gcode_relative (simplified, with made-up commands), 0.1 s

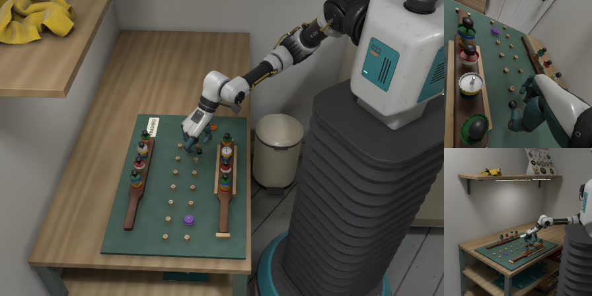R 369 -370 36, 0 1 -100, 97 23 0, 24, tips 17 20 107, 17 74 108, 6 44 74, -10 40 66, -22 39 60. Base. Camera 837 522 1048, -37 -60 -71, -85 53 0

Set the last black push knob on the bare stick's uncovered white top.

G91 G1 X0.0 Y0.0 Z0.0 A0.0 B0.0 C0.0 S24.1
